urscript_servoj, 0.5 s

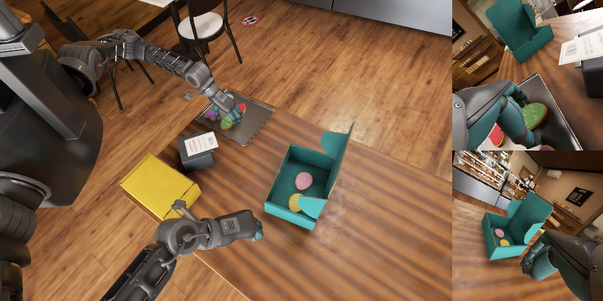R joints 92 68 -105 127 40 -46 63, 519 -191 161, 20 9 -98, 93 30 22, 0, tips 14 42 123, 22 51 125, 4 50 125, -12 51 122. L joints -12 67 -10 122 56 -46 5, 434 306 19, 2 -1 -100, -86 50 -2, 65, tips 15 -6 124, 21 -86 126, 4 -86 126, -12 -86 122. Torso joints 324. Base. Camera 562 -403 839, -13 56 -82, 99 2 -14
servoj([1.6142, 1.1873, -1.8318, 2.2251, 0.6986, -0.8108, 1.1049]) # right
rq_move(255) # right
set_thumb([0.014, 0.042, 0.123]) # right
set_index([0.022, 0.051, 0.125]) # right
set_middle([0.004, 0.050, 0.125]) # right
set_ring([-0.012, 0.051, 0.122]) # right
servoj([-0.2017, 1.1689, -0.1809, 2.1339, 0.9733, -0.8054, 0.0802]) # left
rq_move(83) # left
set_thumb([0.015, -0.006, 0.124]) # left
set_index([0.021, -0.086, 0.126]) # left
set_middle([0.004, -0.086, 0.126]) # left
set_ring([-0.012, -0.086, 0.122]) # left
set_torso([0.324])
set_base([0.000, 0.000, 0.0000])

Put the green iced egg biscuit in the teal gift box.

servoj([1.6145, 1.1890, -1.8319, 2.2264, 0.6992, -0.8107, 1.1040]) # right
set_thumb([0.015, 0.043, 0.123]) # right
set_index([0.022, 0.050, 0.125]) # right
set_middle([0.005, 0.049, 0.124]) # right
servoj([-0.1987, 1.1599, -0.1924, 2.1261, 0.9622, -0.8035, 0.0765]) # left
rq_move(123) # left
set_thumb([0.015, -0.011, 0.124]) # left
set_index([0.021, -0.083, 0.126]) # left
set_middle([0.004, -0.081, 0.125]) # left
set_ring([-0.012, -0.081, 0.122]) # left
set_base([0.000, 0.000, -0.0001])
